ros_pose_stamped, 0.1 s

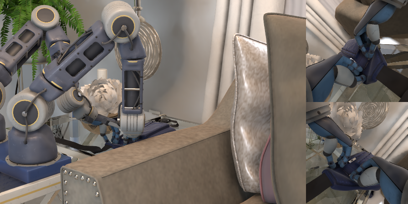R 567 -166 20, 11 48 -87, 91 31 29, 0, tips 14 38 102, 14 44 105, 5 37 59, -8 34 52. L 558 -106 14, 15 -17 -97, -95 26 -19, 11, tips 13 -28 104, 18 -52 106, 4 -52 105, -11 -52 103. Camera -663 -1345 554, 74 64 -22, 65 -76 1
right_pose: {position: {x: 0.5669, y: -0.1661, z: 0.0202}, orientation: {x: -0.538, y: -0.804, z: -0.239, w: 0.092}}
right_gripper: {position: 0.0000}
right_thumb: {thumb_x: 0.0143, thumb_y: 0.0380, thumb_z: 0.1023}
right_index: {index_x: 0.0142, index_y: 0.0441, index_z: 0.1045}
right_middle: {middle_x: 0.0051, middle_y: 0.0370, middle_z: 0.0586}
right_ring: {ring_x: -0.0085, ring_y: 0.0339, ring_z: 0.0524}
left_pose: {position: {x: 0.5578, y: -0.1058, z: 0.0144}, orientation: {x: -0.599, y: 0.793, z: -0.114, w: 0.007}}
left_gripper: {position: 0.0106}
left_thumb: {thumb_x: 0.0129, thumb_y: -0.0283, thumb_z: 0.1038}
left_index: {index_x: 0.0177, index_y: -0.0516, index_z: 0.1056}
left_middle: {middle_x: 0.0036, middle_y: -0.0516, middle_z: 0.1053}
left_ring: {ring_x: -0.0105, ring_y: -0.0519, ring_z: 0.1027}

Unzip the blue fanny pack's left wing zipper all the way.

right_pose: {position: {x: 0.5700, y: -0.1820, z: 0.0187}, orientation: {x: -0.537, y: -0.805, z: -0.237, w: 0.087}}
right_gripper: {position: 0.0006}
right_thumb: {thumb_x: 0.0148, thumb_y: 0.0504, thumb_z: 0.0963}
right_index: {index_x: 0.0172, index_y: 0.0276, index_z: 0.0965}
right_middle: {middle_x: 0.0051, middle_y: 0.0370, middle_z: 0.0569}
right_ring: {ring_x: -0.0085, ring_y: 0.0339, ring_z: 0.0510}
left_pose: {position: {x: 0.5572, y: -0.1036, z: 0.0042}, orientation: {x: -0.600, y: 0.792, z: -0.112, w: 0.007}}
left_gripper: {position: 0.0294}
left_thumb: {thumb_x: 0.0066, thumb_y: -0.0097, thumb_z: 0.1059}
left_middle: {middle_x: 0.0039, middle_y: -0.0516, middle_z: 0.1061}
left_ring: {ring_x: -0.0107, ring_y: -0.0524, ring_z: 0.1020}
